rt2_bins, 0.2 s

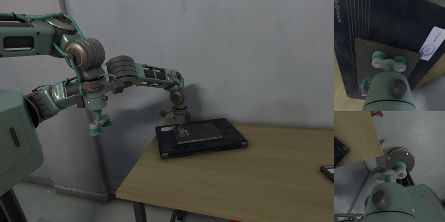R 452 76 288, 0 0 -100, 0 -100 0, 40. L 545 523 40, 0 0 -100, -42 91 0, 0. Camera 781 -337 525, -30 87 -38, 95 30 -8

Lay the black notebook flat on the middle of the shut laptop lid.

0 128 128 128 128 128 128 0 128 128 127 129 128 128 0
